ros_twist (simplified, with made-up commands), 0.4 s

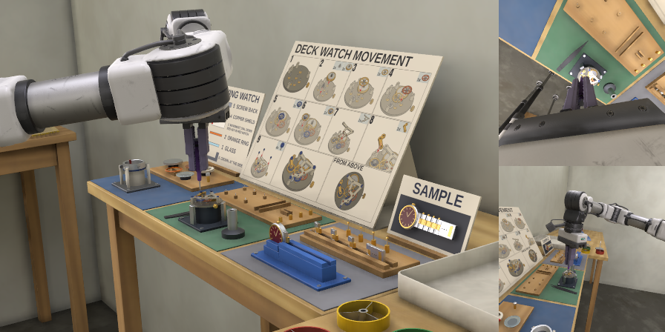R 649 210 942, 1 -1 -100, 91 -41 1, 8. Base. Camera 369 -1132 1281, 26 93 -25, 96 -28 -5

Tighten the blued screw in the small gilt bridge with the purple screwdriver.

twist: {linear: {x: 0.000, y: 0.000, z: -0.008}, angular: {x: 0.00, y: 0.01, z: 1.39}}
gripper: {position: 0.000}
cmd_vel: {linear: {x: 0.000, y: 0.000}, angular: {z: 0.000}}
